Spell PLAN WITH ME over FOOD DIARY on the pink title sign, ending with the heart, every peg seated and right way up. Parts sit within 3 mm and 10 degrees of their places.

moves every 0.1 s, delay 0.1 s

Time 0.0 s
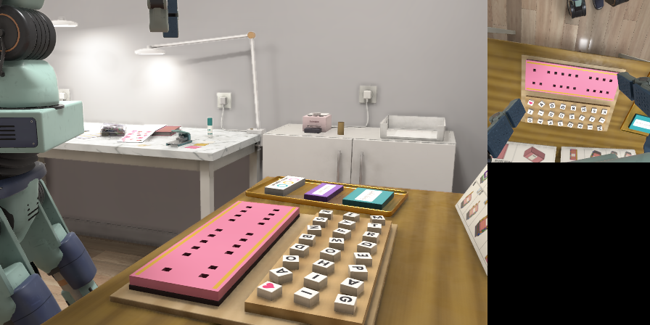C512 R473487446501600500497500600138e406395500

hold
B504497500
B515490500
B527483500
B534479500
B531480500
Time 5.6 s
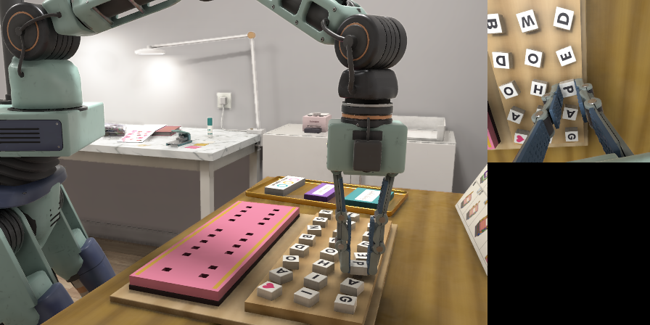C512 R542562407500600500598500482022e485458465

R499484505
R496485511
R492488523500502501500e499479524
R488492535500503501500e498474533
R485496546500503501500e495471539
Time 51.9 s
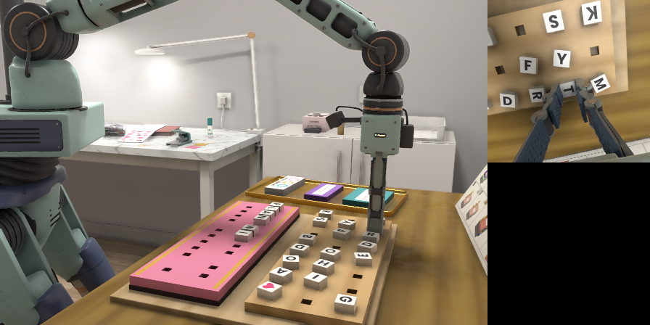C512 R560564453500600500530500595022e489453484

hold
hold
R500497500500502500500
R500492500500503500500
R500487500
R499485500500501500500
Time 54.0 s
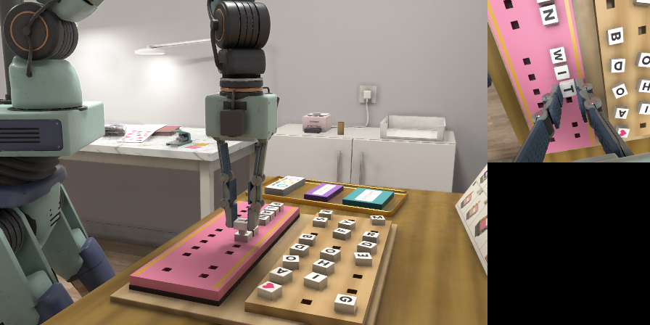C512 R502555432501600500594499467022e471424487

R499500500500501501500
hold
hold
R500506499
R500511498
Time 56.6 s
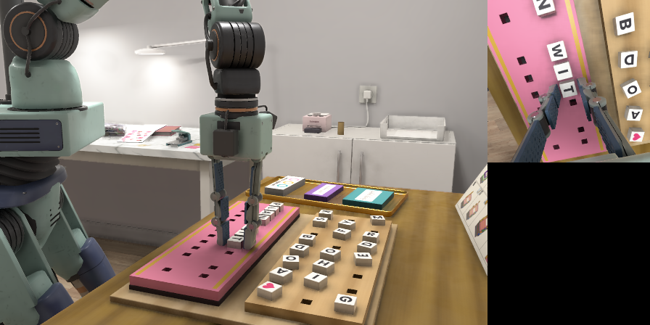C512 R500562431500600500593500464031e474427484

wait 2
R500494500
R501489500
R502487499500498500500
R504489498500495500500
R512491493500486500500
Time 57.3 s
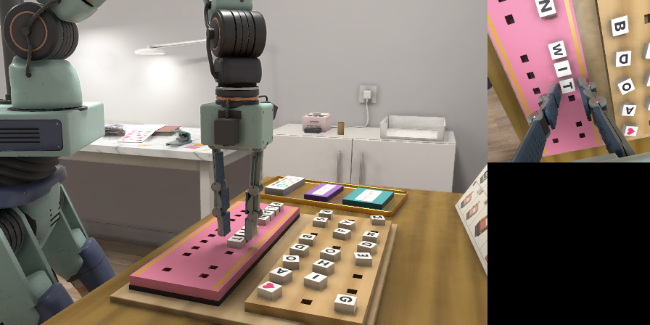C512 R501558431500600500594500466031e473425486

R521494487500475500500
R529499482500465500500
R535501477500457500500
R539504475500453500500
R538506476500454499500
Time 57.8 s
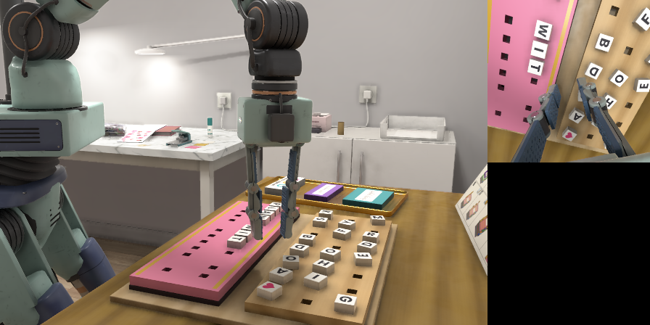C512 R515556421500600500596501527031e474430478

R534506479500459499500
R528505482500466499500
R519504489500477499500
R510503494500487499500
R504501498500495499500
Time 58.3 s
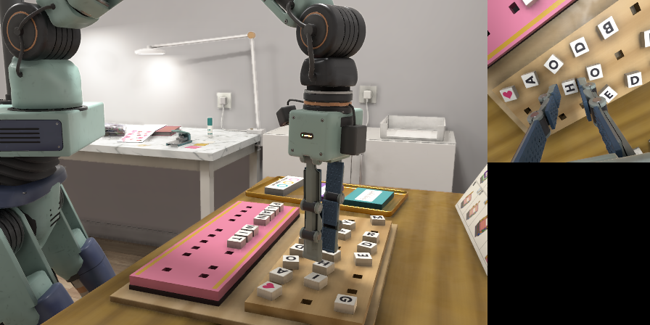C512 R530559412500600500562500578031e478442465

R501500499
hold
hold
R500506500500499500500
R501512500e505508501
R501513499
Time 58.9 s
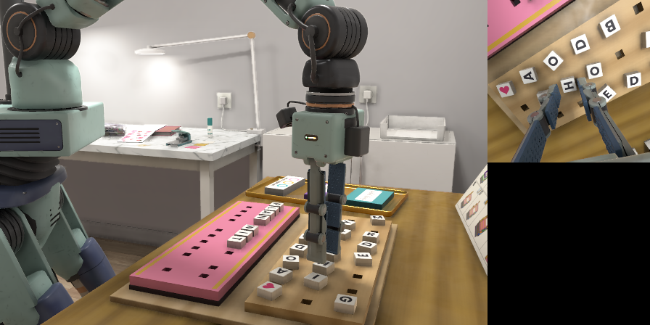C512 R531560412500600500559500580031e478443464

R501509500
R500504499
hold
hold
R499500500500499500483
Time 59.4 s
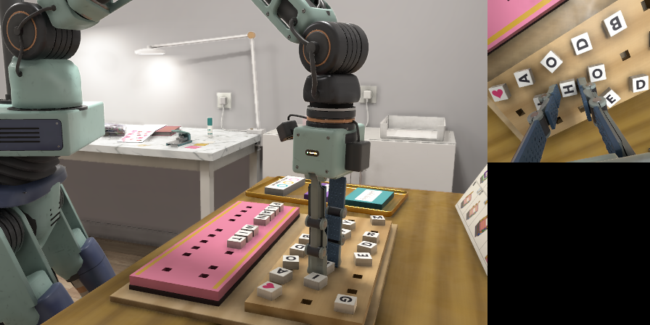C512 R531564411500600500559500581031e480446464

hold
R500500500
hold
hold
hold
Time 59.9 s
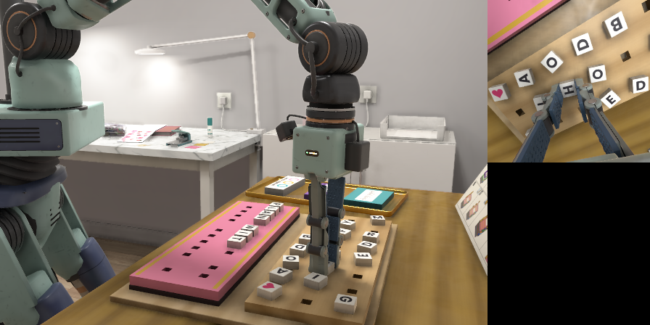C512 R531564412500600500559500581022e480446464

hold
hold
R500496500500495500500
R500492500500491500500
R500488500500494500500
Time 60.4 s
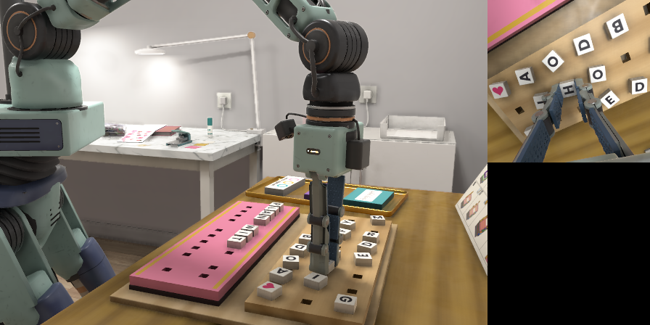C512 R531563411500600500554500584022e479445464

R500485501
R497484502500503500500
R492485503500509500500
R483489506500520500500
R475493510500531501500
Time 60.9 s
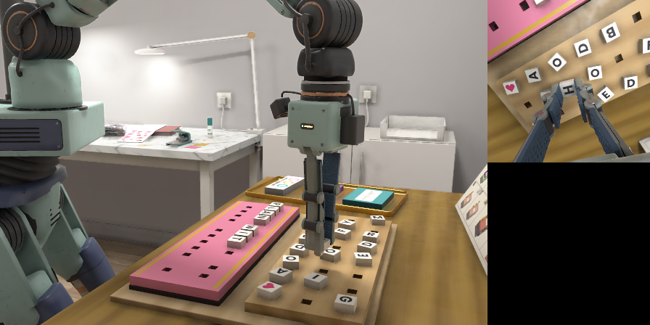C512 R529555412501600500560500580022e477439466

R467497513500540501500
R462500515500545501500
R459502516500548501500
R460503516500548501500
R465503514500542501500e497491519
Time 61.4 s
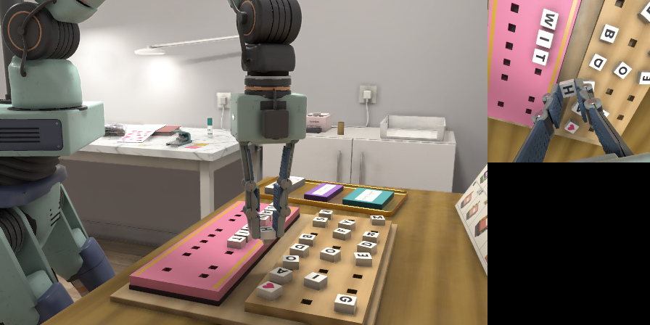C512 R509554420500600500599500511022e473428476

R471503511500535501500e498494515
R482503507500523501500e499497509
R490502504500513500500e500499505
R496501501500505500500
hold
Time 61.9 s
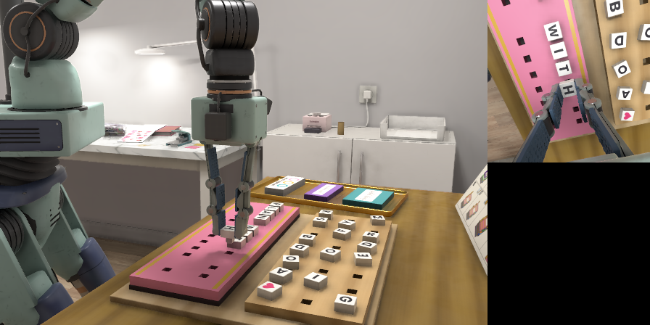C512 R497556425500600500593500464022e471425483

hold
R500505499
R500510499
R500511499
R500509499
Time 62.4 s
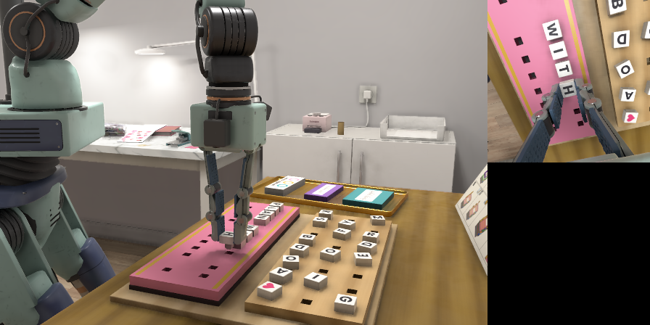C512 R498559424500600500593500463022e472426482

R500508500
R500508500
R500510500
R500512500
hold
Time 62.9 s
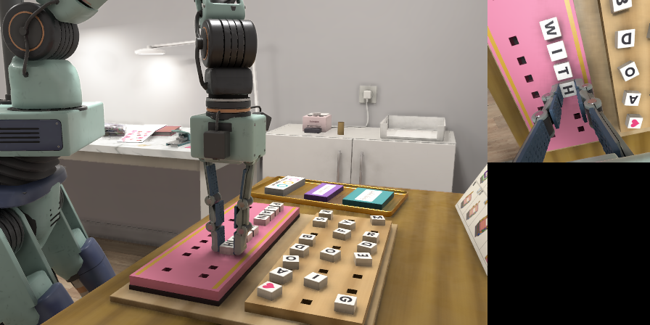C512 R497562424500600500593500464022e474428480

hold
R500503500
R500500500
R500499500
hold
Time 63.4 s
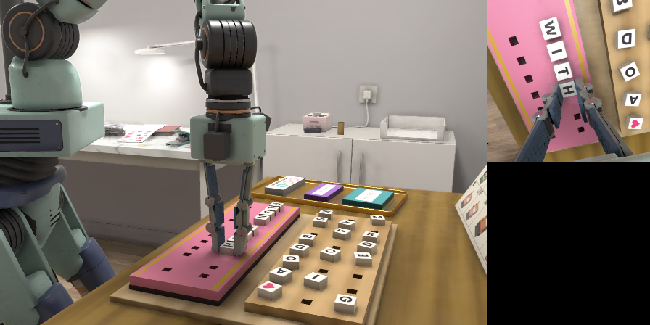C512 R497562424500600500593500464022e474428480

hold
R500499500500500500510
R500500500500500500509
hold
hold
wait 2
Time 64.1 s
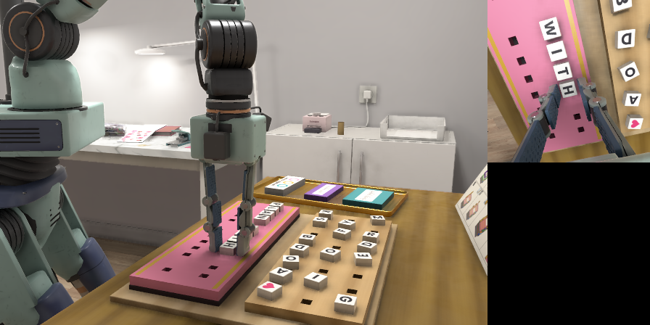C512 R498562424500600500593500464031e474428480

R500494500
R500489500
R502487502500498500500
R506488504500495500500
R517491510500487500500
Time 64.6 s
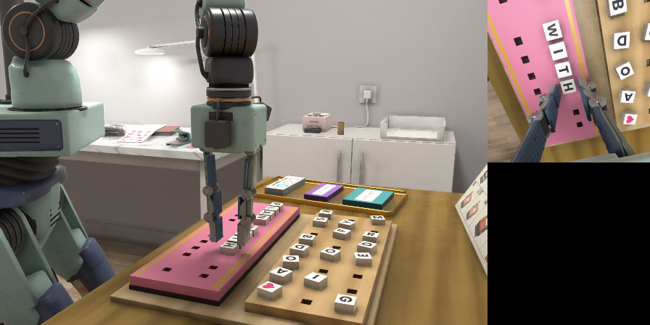C512 R498558425500600500594499466031e472426481

R528494517500478500500
R540498524500469501500
R549499529500461500500
R553500532500457500500
R555500533500456500500
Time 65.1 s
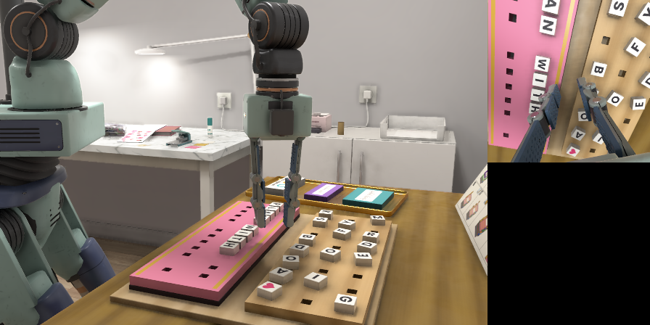C512 R518555437500600500598500520031e474427486

R554501532501457500500
R555503533501456499500
R555505532500457499500
R554505532500458499500e518530504
R546506528501464499500e516530503
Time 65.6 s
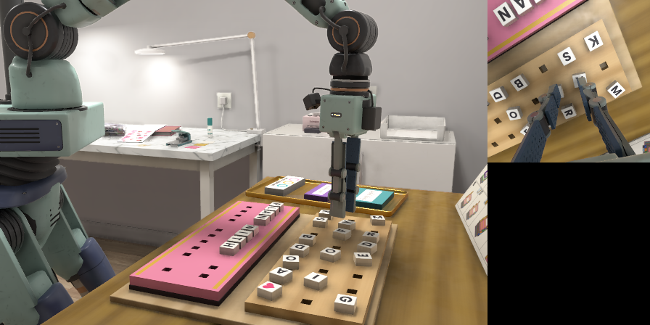C512 R549557455499600499551501586031e482438488

R538506523501470499500
R526504515500479499500
R515503508500489499500
R506501504501496499500
hold
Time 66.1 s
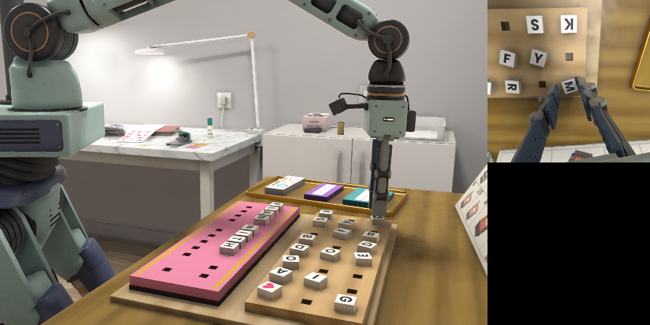C512 R564559464499600500511500599031e489451489

R500500499500500499500
hold
hold
R500506500
R501512501
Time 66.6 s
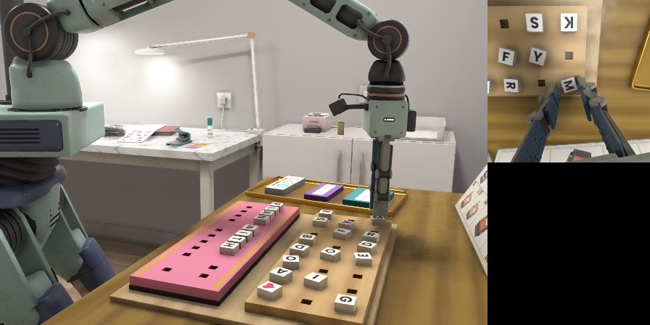C512 R564559464500600500511500599031e488451489

R501513501
R500509500
R500504499
hold
hold
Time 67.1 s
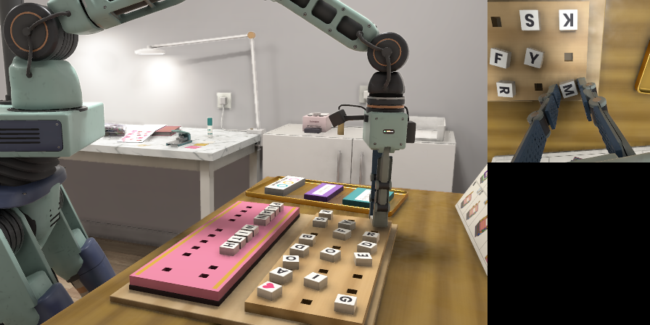C512 R564564464500600500511500599031e490454489

R500500500500500500483
hold
hold
R500500500
hold
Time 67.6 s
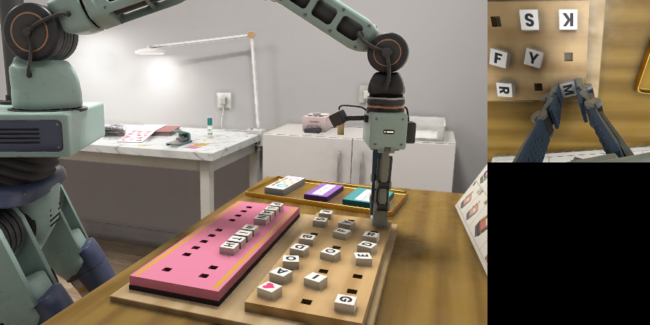C512 R564564464500600500511500599022e490454488

hold
hold
hold
R500496500500505500500
R500492500500509500500
R500487500500507500500
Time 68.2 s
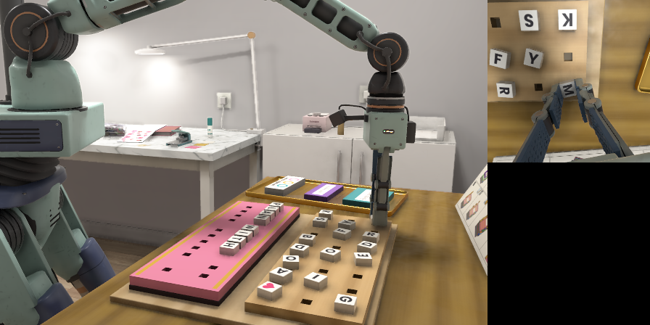C512 R564564464500600500514500599022e489454489

R499485500500503500500
R496484498500503500500
R491486494500506500500
R481489486500513501500
R469492477500521501500
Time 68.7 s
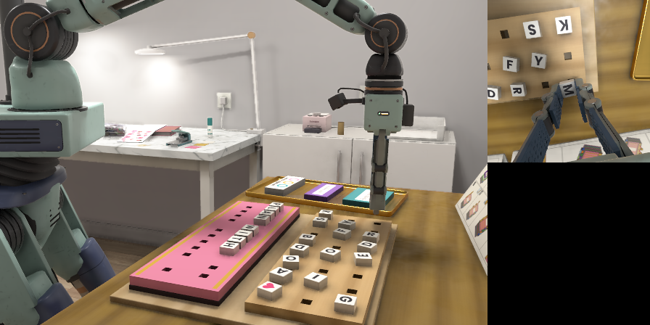C512 R562556463501600500525500597022e487448490

R460496470500527500500
R455499467500531500500
R453500465500533501500
R452500464500534501500
R452500464500534501500
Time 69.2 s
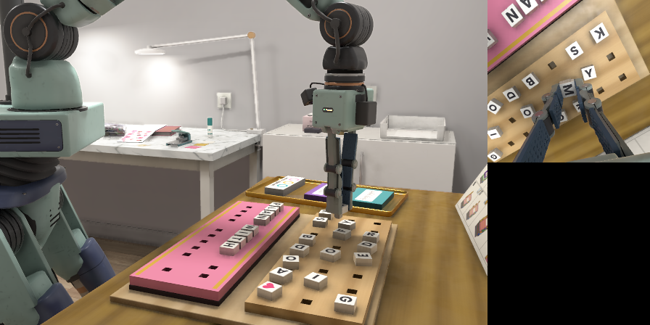C512 R543554449501600500565500576022e479434487

R451500464500534501500
R451500464500533501500
R452501464500534501500e493493490
R453502465500533501500e495496489
R455503466499531501500
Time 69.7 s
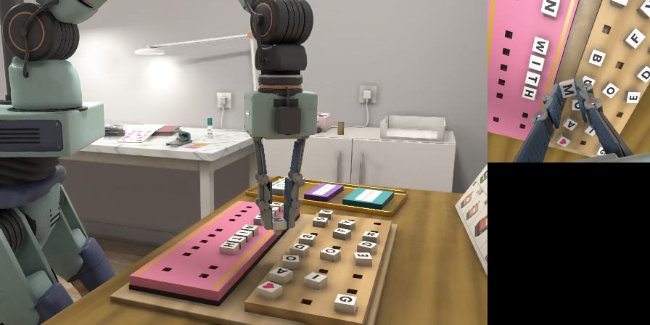C512 R513554427500600501599500514022e473427480

R459503469499529501500
R465503475500524500500
R477503484500516500500
R488502491499509501500
R496501496
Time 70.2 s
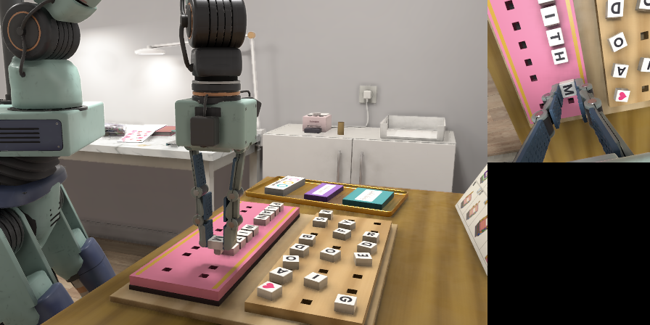C512 R494556412500600500595500468022e470427473

R499500499
hold
R500500500500500499500
hold
hold
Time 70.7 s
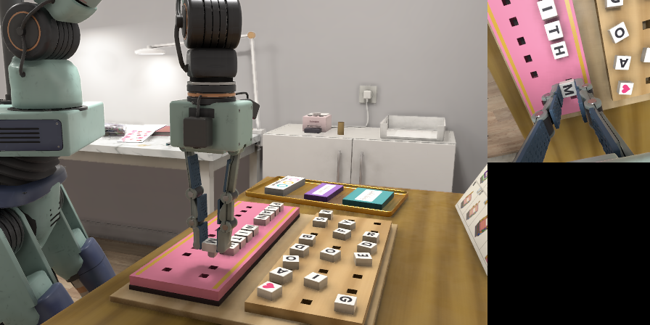C512 R492556411500600500593500464022e471427473

R500505499
R500510498
R500511499
R501509500
R500508500
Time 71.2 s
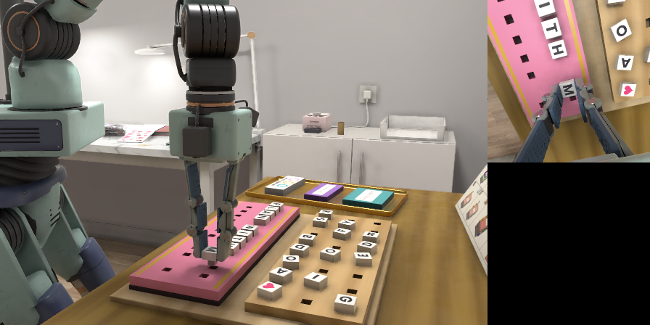C512 R492559410500600500593500463022e472429471

R500508500
R500510500
R500511500
R500509500
hold
